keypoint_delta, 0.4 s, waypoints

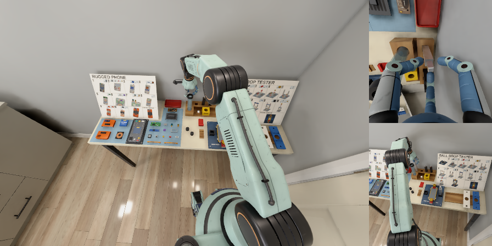R 38 609 648, 7 98 17, 50 -18 84, 34, tips 0 -25 147, 22 13 147, -22 12 147. Base. Camera 744, 0 84 55, 100 0 0

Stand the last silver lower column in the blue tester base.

R500525500500500500500500500t500500500i500501500m499501500 B500500500
